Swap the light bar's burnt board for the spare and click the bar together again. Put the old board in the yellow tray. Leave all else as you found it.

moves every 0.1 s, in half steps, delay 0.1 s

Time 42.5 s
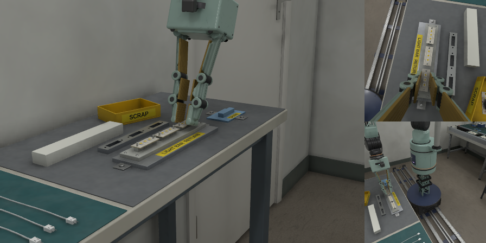C517 R499563481481594471416500554021e534367505

R500500500502500501509
R500500500500500500500
hold
hold
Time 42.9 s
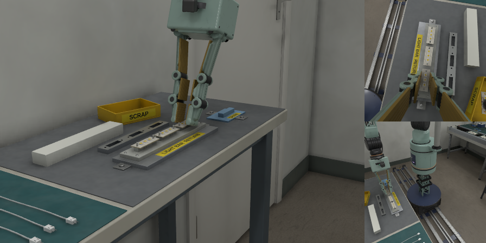C517 R499563481481594471416500554021e534367504

hold
hold
hold
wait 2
R500486500
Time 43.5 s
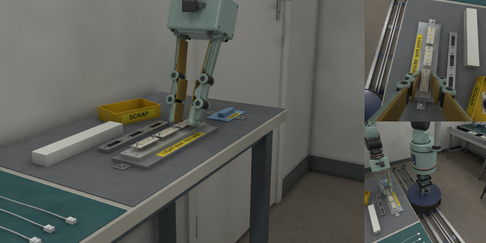C517 R499563481481594471416500554031e534367505

R496474500500500500512
R478468499
R454476500
R431484501497500501500
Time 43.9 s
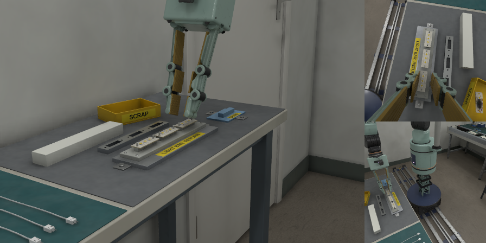C517 R496558481481594471416500554037e537363504

R420492500
R425504500
R436508500
R456512501
